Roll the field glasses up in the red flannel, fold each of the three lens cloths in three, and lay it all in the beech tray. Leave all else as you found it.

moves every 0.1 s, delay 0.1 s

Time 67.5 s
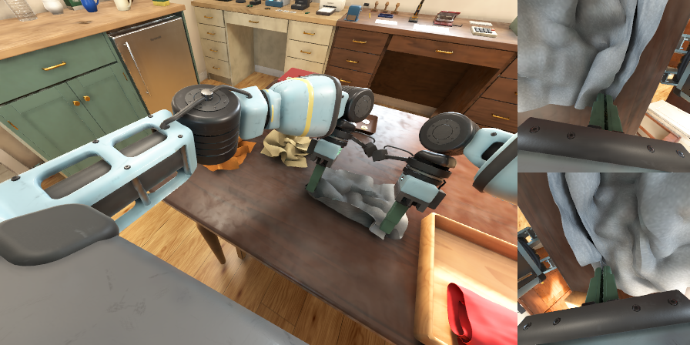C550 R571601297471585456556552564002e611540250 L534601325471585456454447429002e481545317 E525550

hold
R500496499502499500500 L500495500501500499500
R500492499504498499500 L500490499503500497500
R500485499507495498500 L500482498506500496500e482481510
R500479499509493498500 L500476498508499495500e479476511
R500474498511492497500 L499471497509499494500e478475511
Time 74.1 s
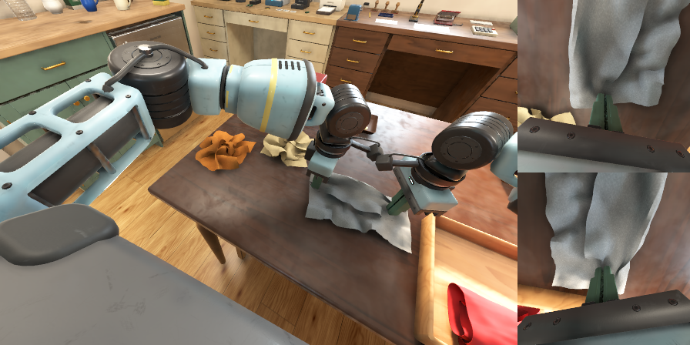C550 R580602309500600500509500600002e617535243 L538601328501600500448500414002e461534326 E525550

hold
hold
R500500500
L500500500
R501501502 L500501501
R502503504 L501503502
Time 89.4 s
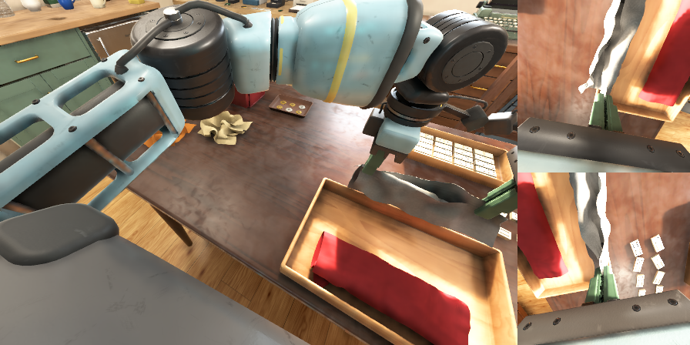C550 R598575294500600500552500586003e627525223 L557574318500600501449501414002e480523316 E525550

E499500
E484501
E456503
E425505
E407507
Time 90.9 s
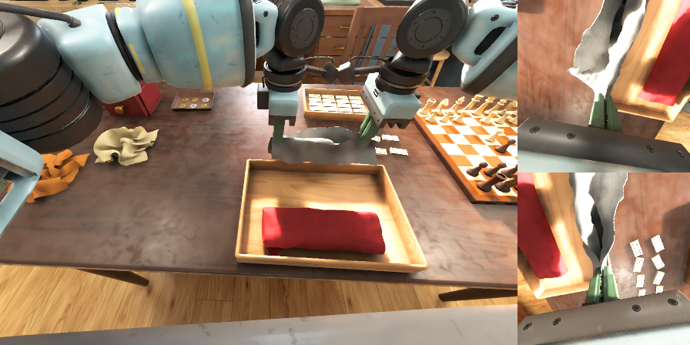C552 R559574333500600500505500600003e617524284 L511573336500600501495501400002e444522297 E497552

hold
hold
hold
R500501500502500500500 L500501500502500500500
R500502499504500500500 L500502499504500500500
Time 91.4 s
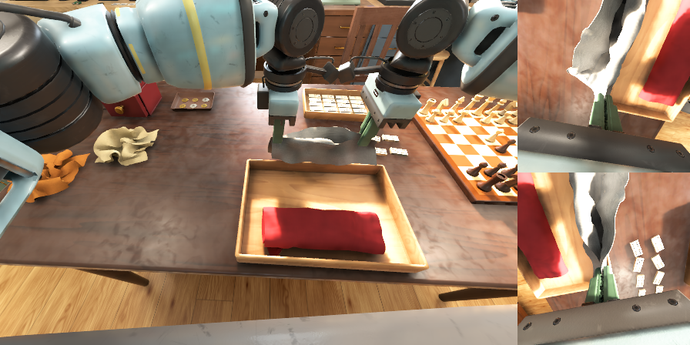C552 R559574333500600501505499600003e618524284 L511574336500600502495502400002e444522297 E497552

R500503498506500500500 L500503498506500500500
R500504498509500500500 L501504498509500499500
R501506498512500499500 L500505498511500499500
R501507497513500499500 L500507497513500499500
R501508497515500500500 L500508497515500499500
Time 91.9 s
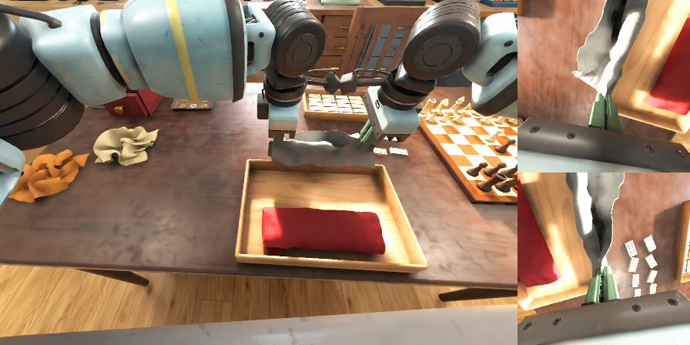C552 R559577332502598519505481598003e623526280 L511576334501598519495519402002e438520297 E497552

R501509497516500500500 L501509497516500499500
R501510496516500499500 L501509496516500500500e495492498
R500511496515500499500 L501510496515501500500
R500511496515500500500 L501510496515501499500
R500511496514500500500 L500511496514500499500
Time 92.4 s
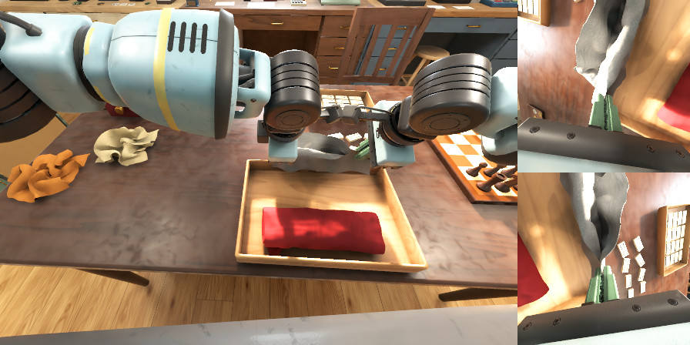C552 R560582331503590544505456589003e627529275 L512581333502590544495544411002e436518297 E497552

R501510496512500499500 L500510496511500499500
R500510496510500499500e504505496 L501510496509500500500
R500511496508500500500 L500511496508500500500
R500511496506500500500 L500511496507500500500
R500512496504500500500 L500512496505500500500
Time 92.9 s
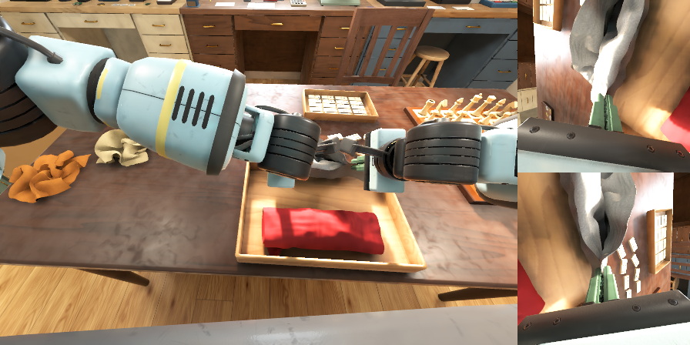C552 R560588329503579561504439579003e630534272 L511588331503579561496561421002e436520297 E497552

R500511496503500500500 L500511496503500500500
R500510494 L499510495
R500509493500500500500 L499509493
R500509493498500500500 L500509492498500500500
R499509492496500500500 L500509492496500500500e501502500
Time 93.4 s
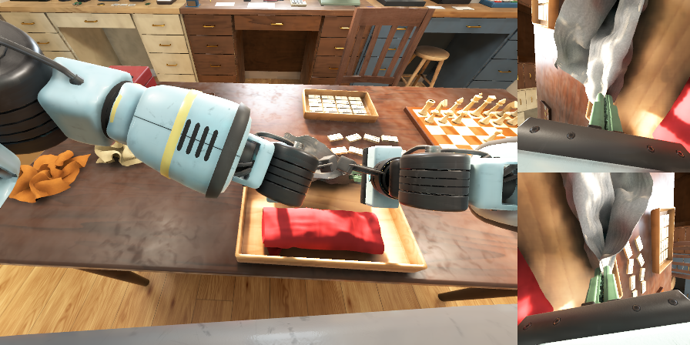C552 R560594325503577563504437577003e631538271 L511594327503578563496563423002e438524298 E497552

R499508492496500500500 L500508492496500500500e501500500
R500507492496500500500 L499507492496500500500
R500508492495500500500e499497501 L500508492495500500500
R500509492493500500500 L500509492493500500500
R499509493492500501500 L500509492492500500500
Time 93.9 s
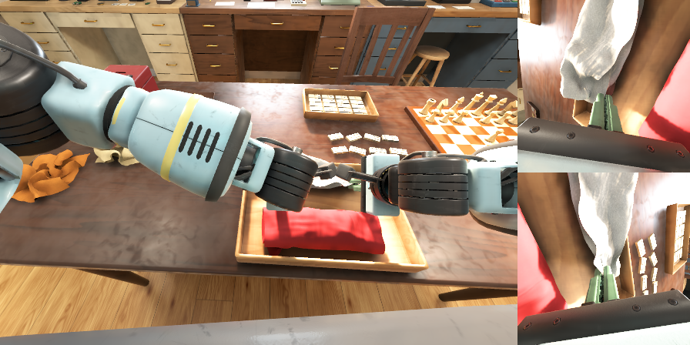C552 R559598321503582557504443582003e631538271 L511597323503582557496557418002e438524298 E497552

R499508493493500501500 L500509493493500501500
R499507494494500500500 L500507495494500501500
R500505496496500500500 L500504496495500500500
R500502499498500500500 L499502498
R500500500499500500500
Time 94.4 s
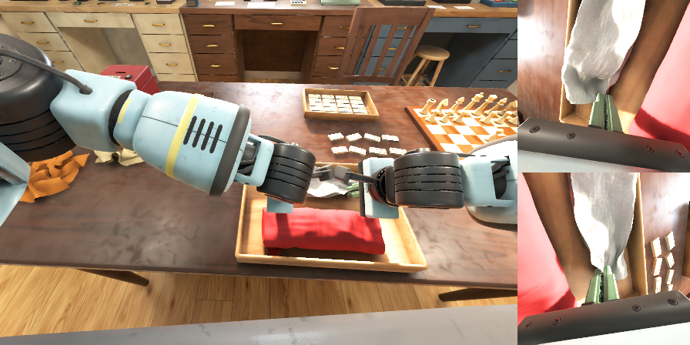C552 R559601318503588547505453588003e630538272 L511601320503588547496547412002e437526298 E497552

R500500500
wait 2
R500501498 L500502498
R500502496 L500503495
R500502494 L500503492
R500502494500500500511 L499502492500500500512
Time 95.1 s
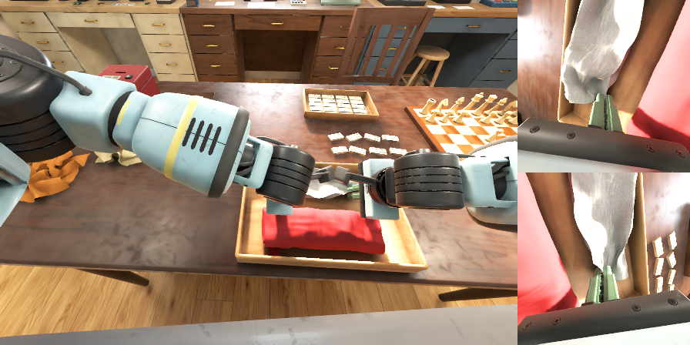C552 R559602317503588547505453588003e630538272 L511601319503588547496547412002e437527298 E497552

R499501496 L499501494
R499500497500500500512 L500500497500500500514
R500499498 L500499498
R500499498 L501499499
R500496498498500500500 L501496498498500500500
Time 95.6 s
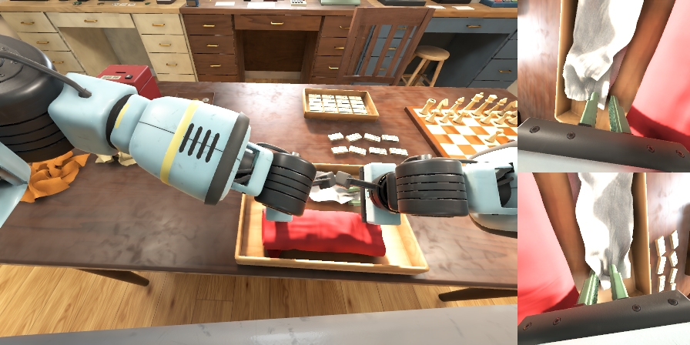C552 R559602315503588547505453588019e631539272 L511601316503588547496547412019e437527298 E497552

R500491497497500500500 L500492497496500500500
R500487497494500500500 L499488497494500500500
R500486497491500501500 L499485497492500501500
R500486498489500501500 L500485498490500501500
R500487499488500500500 L501487499488500501500
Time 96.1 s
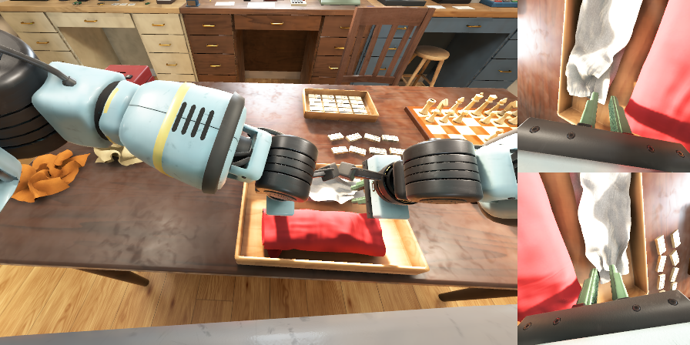C552 R559596314502593537505463593020e631535271 L511595315502593538495538408019e435524298 E497552

R499488502487500500500 L500488502486500501500
R500490505487500500500 L500490505486500500500
R501490509487500501500e493490508 L500491509487500500500e501501501
R501490512488500501500 L500491513488500501500e506500501
R500491513489500501500 L501491514489500501500
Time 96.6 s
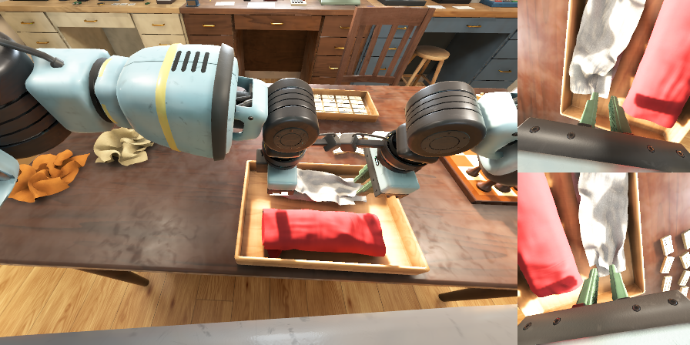C552 R559590316501599514505486599020e627530275 L511589317501599514495514401019e435524298 E497552

R500493512491500500500 L501493513490500501500
R501495510493500500500 L501495510493500500500
R501496507496500500500 L500496507496500500500
R500498503498500500500 L500498504
hold
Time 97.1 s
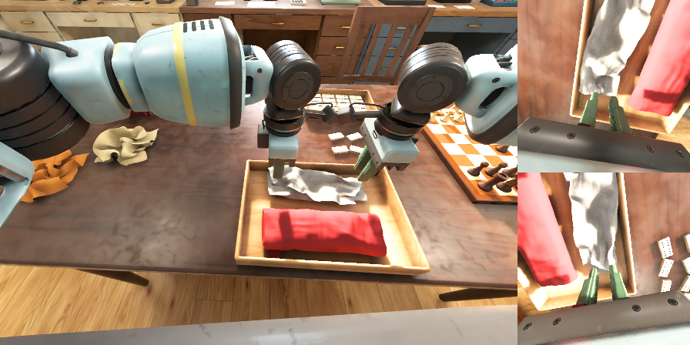C552 R559586321500600500505500600020e624529279 L511586322500600500495500400019e438526298 E497552

hold
hold
R499504497500503500503 L501504501500499500505
R497508494500505500506 L502508502500499500510
R495513492500506500500 L502512503500499500500
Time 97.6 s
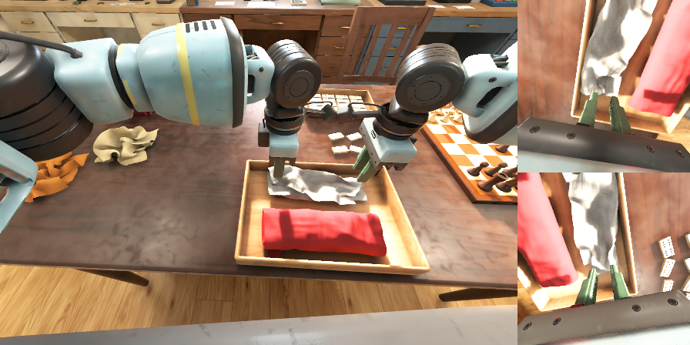C552 R559588320500600500509500600026e624529279 L512587323500600500495500400029e439527298 E497552

R495516491500507500500 L502515504500498500504
R495517491500507500500 L503516504
R496516493500506500500 L503516502500499500500
R498515496 L501514501
R499513498500501500503 L500513500
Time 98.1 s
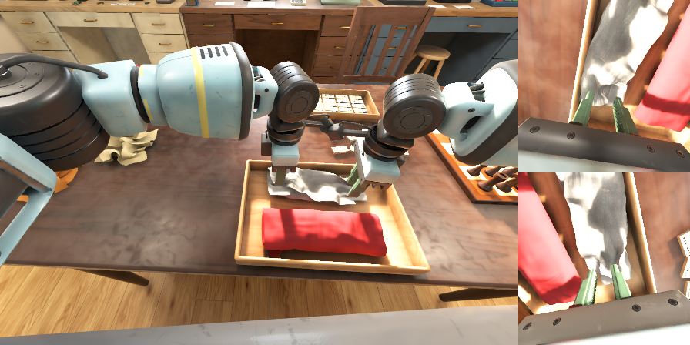C552 R556596316500600500519500598026e623533280 L513595325500600500498500400033e441532299 E497552

R500513499e499502501 L500513500e502503500
R500512500 L500512500
R500509501 L500509500
R500506500 L500506500
R500503500500500500497 L500503500
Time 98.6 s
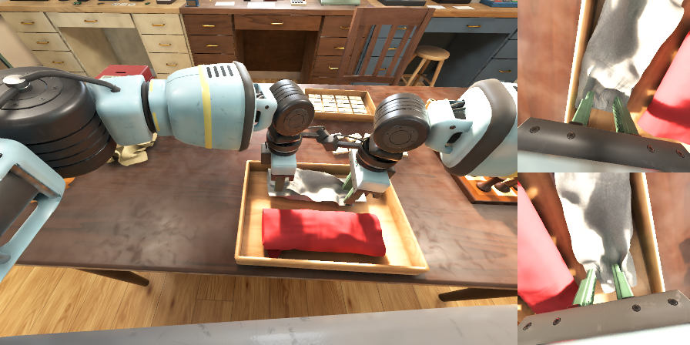C552 R556602316500600500520500598029e623535280 L513601325500600500498500400033e441534299 E497552

R500501500500500500496 L500501500
hold
R500500500500500500503
hold
hold
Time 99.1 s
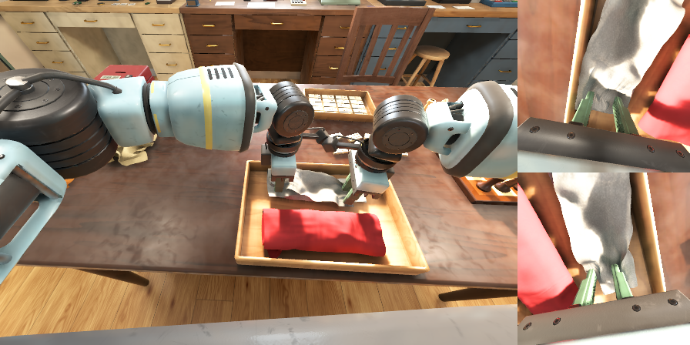C552 R556603316500600500520500598028e623535281 L513601325500600500498500400033e441535299 E497552

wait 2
L500501500
R501501500500500500494 L500501500500500500493
R500501499 L500501500
R500501498500500500490 L500501500500500500490
L500500500500500500493
R500500498500500500495 L500500501500500500490
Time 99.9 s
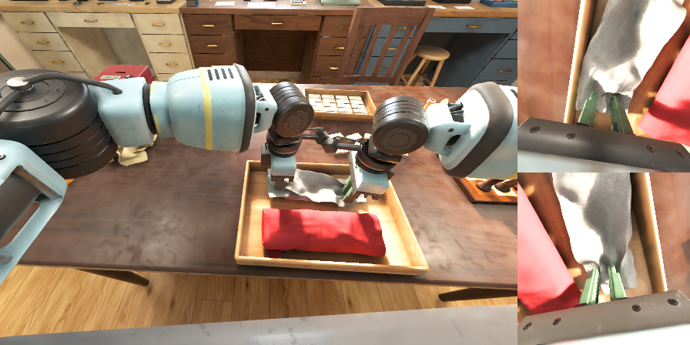C552 R556603316500600500520500598016e623535280 L513602325500600500498500400019e441535299 E497552

hold
R499500498500500500497 L500500500500500500495
R499500498 L500500500
R499500498500500500495 L500500501500500500495
R500500498
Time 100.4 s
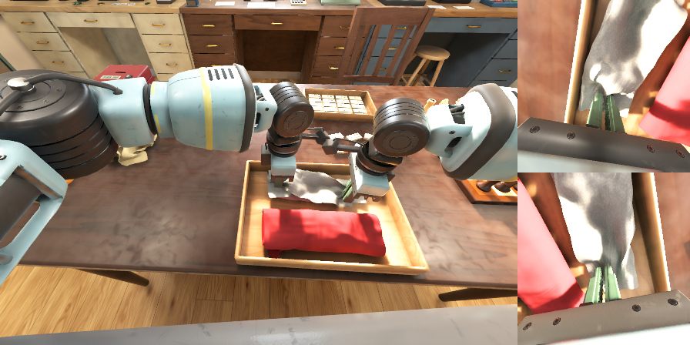C552 R556603315500600500520500598006e623535280 L513602325500600500498500400006e442535299 E497552

hold
hold
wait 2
R500496501500499500500 L500496500501500500500
R500492502501499500500 L500491500
R500486503501499500500 L499485499501500500500
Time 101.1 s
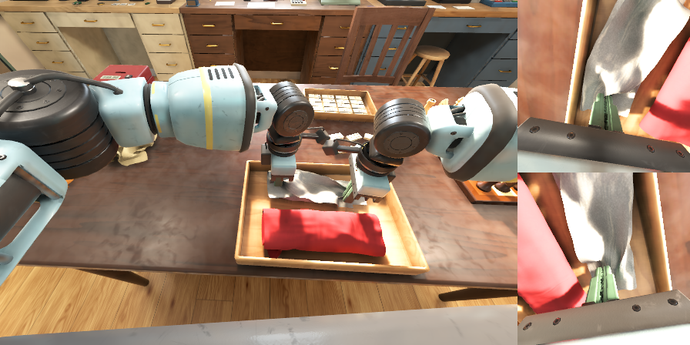C552 R556602314500600500519500598002e624535280 L513601326500600501498501400002e441534299 E497552

R499481504501498500500 L499480499501500500500
R499476506502498500500 L499475500502500500500
R499474506502498500500 L499472499502500500500
R500474506502498500500e499486500 L498471499502500500500e497481498
R500474506502498499500 L498471500502500500500e496481498
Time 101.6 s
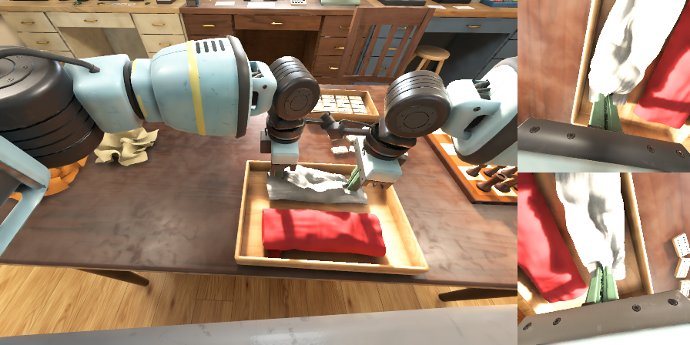C552 R556592317500600503516497599002e624531280 L512590325500600503497503400002e440528298 E497552

R499474506502498499500 L497471500502500500500e497483497
R498474506503498500500 L497471501502500500500e498483497
R497474506503498500500 L497470501502500500500e497483496
R496471507503498500500 L496466502503500500500e495481495
R495471506502497499500 L494467503503500500500e494483495
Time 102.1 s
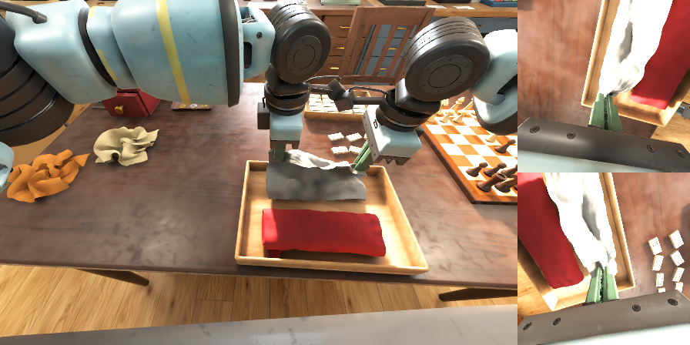C552 R555576320500600508512492599002e622523280 L511572325500600508497508400002e437516296 E497552

R494469507503497499500 L494466503e496484495
R494471507503498499500 L493467503502501500500e497484495
R494472507503497500500 L493468504503501500500e496483494
R493473508503497500500 L492470504503500500500
R492475507503497499500 L491474504503500500500
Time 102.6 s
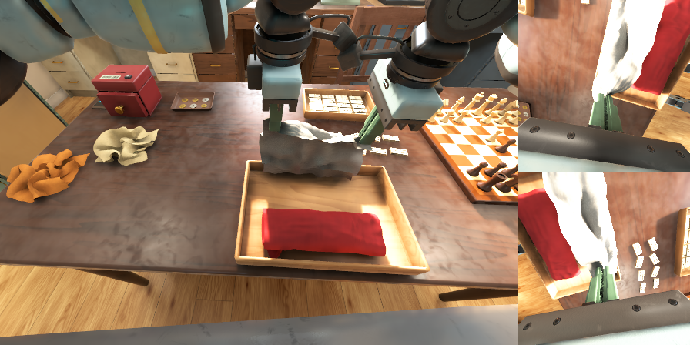C552 R552561324501599513507487599002e619517281 L508555327500599512497512401002e435509294 E497552

R489477508503497499500 L488476505503500500500
R486478509503498499500 L485477505503500500500
R481478509503497499500 L480478506503500500500
R477480509503497499500 L475481507503500500500
R472484510503497500500e475486511 L471485509503501500500e476493493
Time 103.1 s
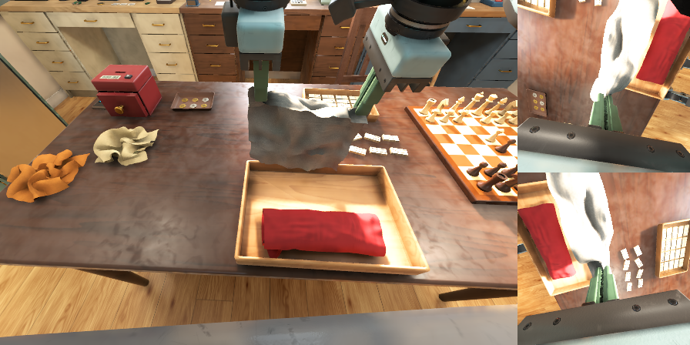C552 R545548328501598518502482598002e611511285 L500542329501598518496518402002e430504291 E497552

R467490511504497500500e473488512 L468490510503501500500e473495492
R464495512504497499500e469491513 L465495510503500500500
R462499512503498499500e467495514 L462499511503500500500
R460500512503498500500e465495513 L459501511503500500500
R458501511503497500500e463496512 L458501511503500500500
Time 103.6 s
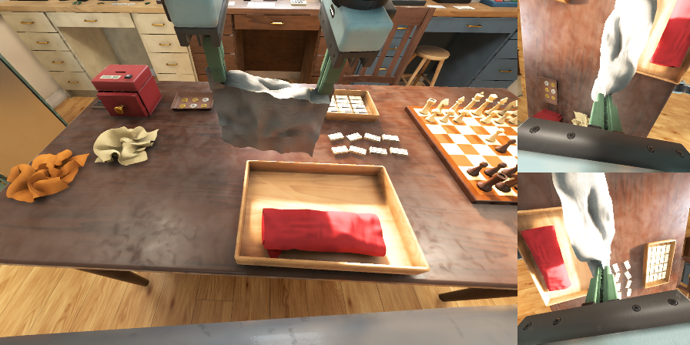C552 R525543335502597524497476597002e591505293 L480537335501597524496524403002e411503286 E497552

R458502511503497499500e463497510 L458501511503500500500
R459502511503498499500e461498509 L458501512502500500500
R459502511503498500500e461499507 L459502512502500500500
R459502510503498500500e461500505 L460503511503500500500
R461504509503498499500e462502503 L462505510
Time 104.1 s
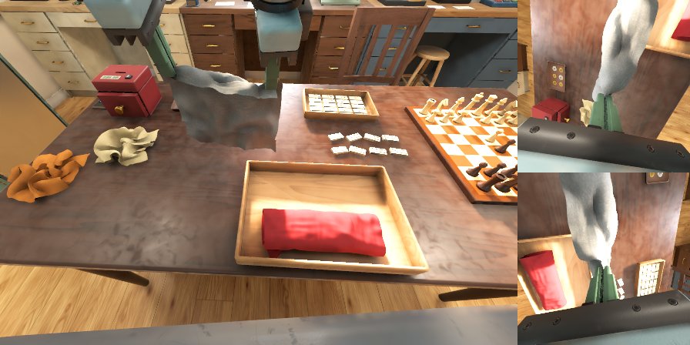C552 R503544341502596529492472596002e570504298 L458538342502596528496528404002e396507281 E497552

R464507508502498499500e463503502 L464507509502500501500
R468510508502498500500 L468510508502500501500
R471512507502498500500 L471512508503501500500
R476514506502498499500 L476514507
R480514505502498500500 L480513505502500500500
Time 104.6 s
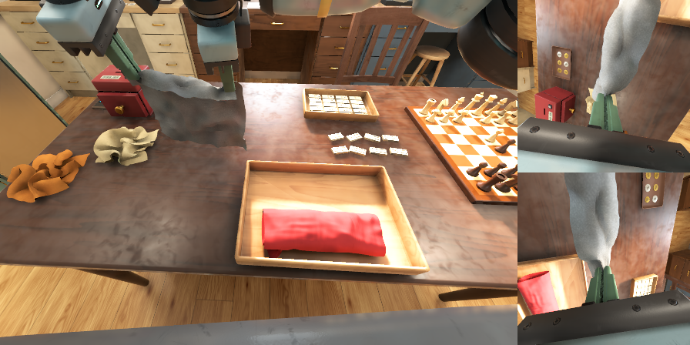C552 R486548345502595532489469594002e555506298 L441543346502595532495532405002e387512276 E497552

R486511503502499500500 L487511503
R492507502502499500500 L492507502
L496503501
R499501500
R500500500
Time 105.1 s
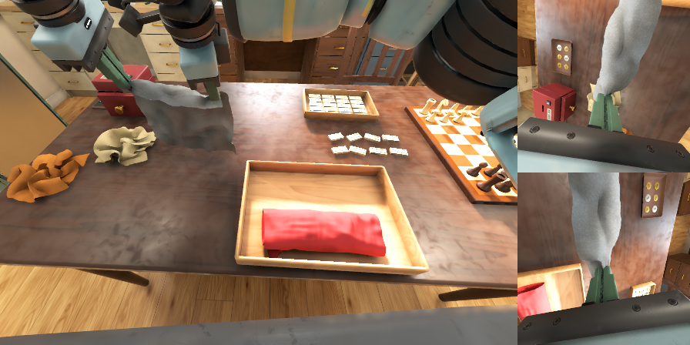C552 R479553347502594535486466593002e549509299 L434547348502594534495534406002e383515274 E497552

hold
hold
hold
hold
R500504499499500500500 L500505499
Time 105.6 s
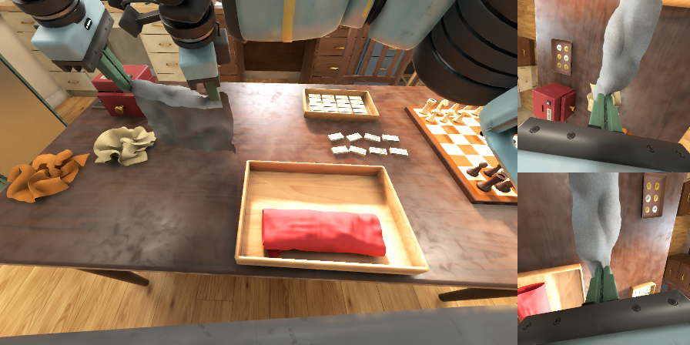C552 R479553347502594534486466593002e549509299 L434547348502594534495534406002e383515274 E497552

R500509498498500500500 L500510498499500500500
R500514497498500500500 L499515497498500500500
R500516495498499500500 L499516496498500500500
R500514491497499500500e502503502 L499515491498500500500
R499511486497500500500 L499512485497500500500
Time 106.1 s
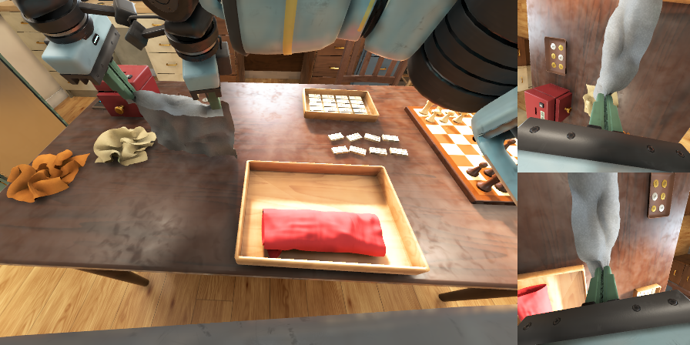C552 R479559345501595532486469594002e549512300 L434553346502595532495532405002e382518274 E497552

R498510480497500500500 L498510481496500500500e493500493
R499511478496499500500 L499510479496500500500
R499512479496499500500 L499511478496500500500
R499514479496499500500 L499513479496500500500
R499515479495499500500 L499514481496500500500
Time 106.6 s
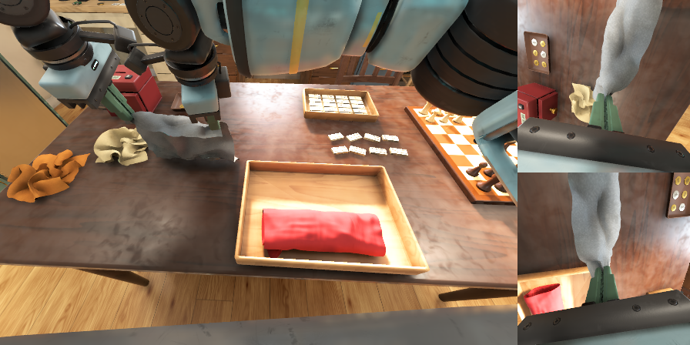C552 R478565336501597526485474595002e552514301 L434559337501597526495526403002e378520270 E497552

R499516480495500500500 L499515481496500500500
R499517480495500499500e499504501 L499516480495500500500
R499517479496499499500 L499517479495500500500
R498516480496499500500 L499517479496500501500
R499517480495499501500 L499518479496500501500e494503493
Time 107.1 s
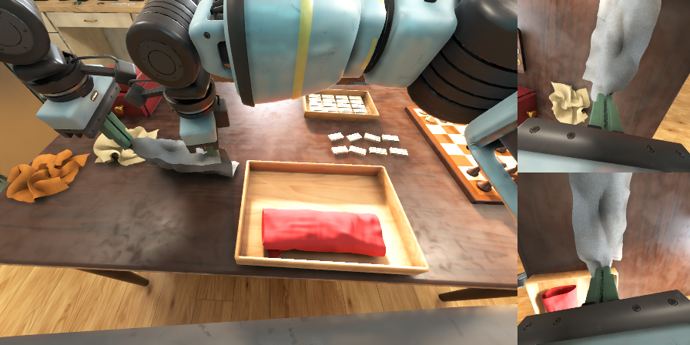C552 R478573324501598518484482597002e552517302 L433568326501598518495518402002e374523267 E497552

R499518481495499500500 L499520478495500500500
R499518481496499500500 L499521476495500500500
R499518480496500500500 L498524475496500500500
R499518480496500500500 L499525474496500500500
R499519481496499500500 L499526474496500500500
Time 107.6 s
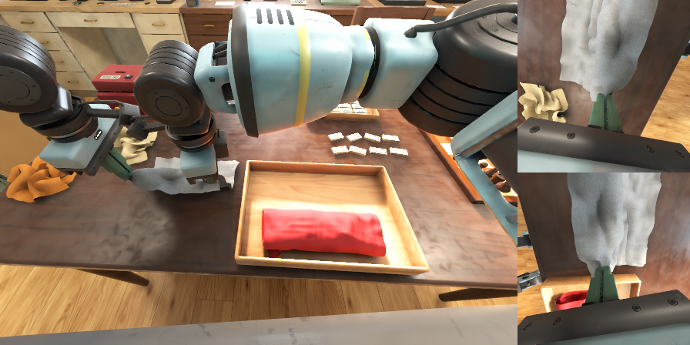C552 R477584313501600510483491598002e553523303 L432580312500600510495510401002e369528261 E497552

R499519482496499500500 L499526475496500500500
R499518484496500500500 L498524478497500500500
R499517485496499500500e499509501 L499521481497500500500
R499516487497499500500e500508501 L499519484497500500500
R500516488498500500500e499507501 L500517487497500500500e499503497
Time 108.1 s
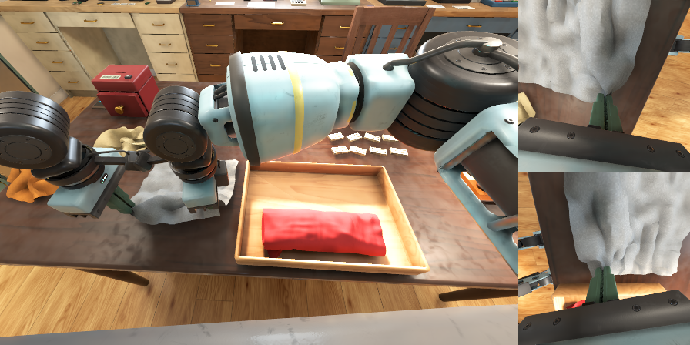C552 R476593305500600503482497598002e552528304 L432592301500600504495504400002e366533258 E497552

R500515490498500500500 L500515490497500500500
R499512493498500501500 L500512494
R500512497 L499511497
R500511501 L499509500
R500510502 L500509502
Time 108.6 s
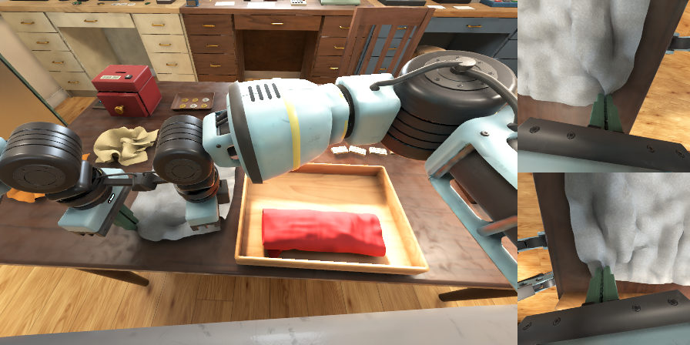C552 R476601300500600500481500598002e552533304 L431600296500600500495500400002e365535257 E497552

R500509502 L501508503
R500507503 L500505503
R500505502500500500511 L500504502
R501504498
R502503495500500500515
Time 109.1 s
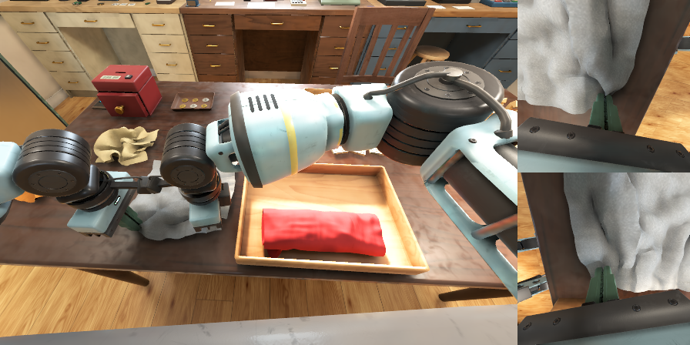C552 R476605301500600500482500598012e551535304 L431604297500600500495500400002e366537258 E497552

R502502493
R502502494500500499509
R501502493
R501502494500500500510
R501502495
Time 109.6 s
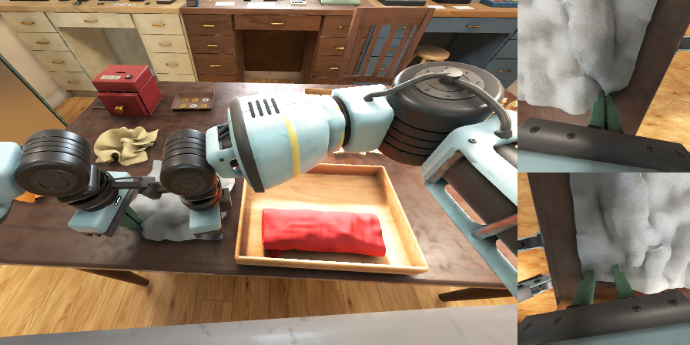C552 R477605298500600500482500598030e551535304 L431603297500600500495500400002e366537258 E497552

R501502497
R501499498
R501496498
R500493499
R500492500
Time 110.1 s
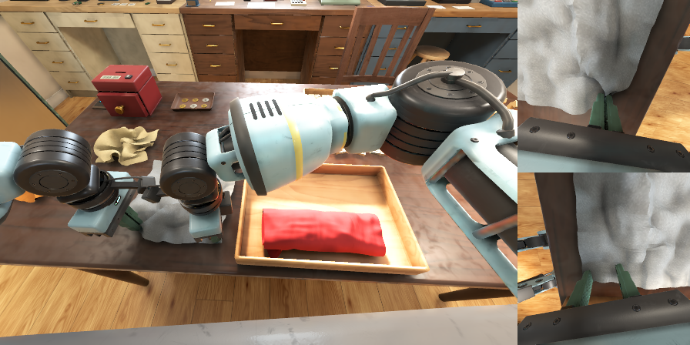C552 R477604297500600500481500598040e552534304 L431603297500600500495500400002e366537258 E497552

R500494501
hold
hold
hold
L500502500
L500503500500500500511
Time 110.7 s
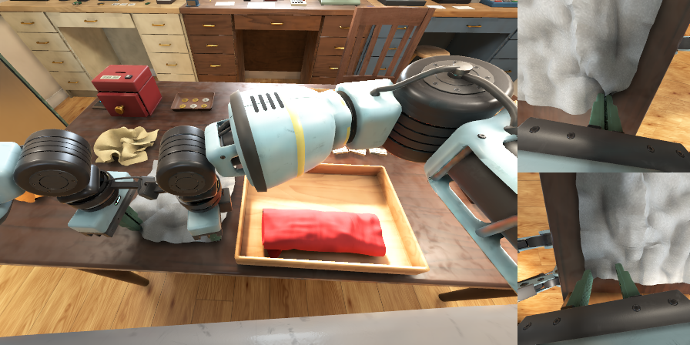C552 R477602297500600500482500598040e552534304 L431603297500600500495500400002e366537258 E497552

L500503497
L500502494500500500516
L499501492
L499501493500500500511
L500501493
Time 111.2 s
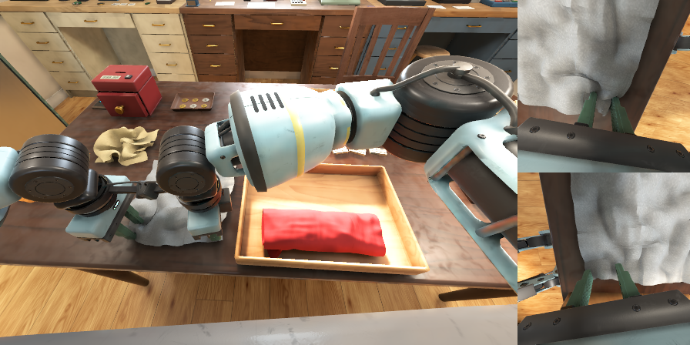C552 R477602297500600500482500598040e552534304 L431604295500600500495500400031e365537257 E497552

L500500494
L500497495
L500494496
L500491497
L499491498
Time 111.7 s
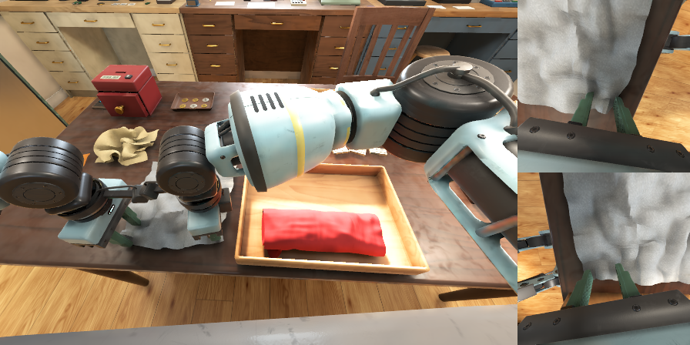C552 R477602297500600500482500598040e552534304 L431602292500600501495501400035e364537255 E497552

hold
hold
hold
R500498504500502500500e500496500 L500498506
R499495509500504500500e500494500 L499496512500499500503e505495506
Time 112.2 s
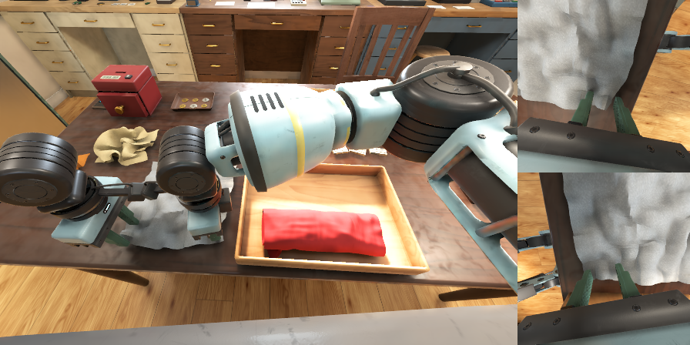C552 R477601297500600500483500598040e552533304 L431600293500600500495500400035e364536255 E497552

R499494513500506500500 L498496517500498500500
R500495515500507500500 L498497520500498500500
R500498517500508500500 L498499521500498500500
R500500517500508500500 L498500521500498500500
R500501514500506500500 L499501518500498500500
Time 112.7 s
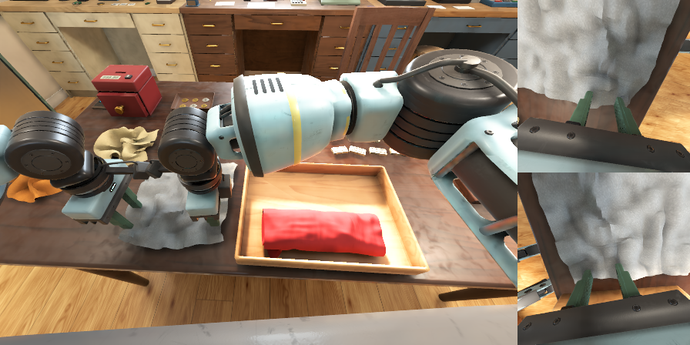C552 R477599305500600500494500600040e553532304 L430599302500600500498500400038e366535258 E497552

R500502511500505500500 L499502514
R500505506 L499505508
R500508502 L499508503
R500510500 L500510500
R500512500 L500510499
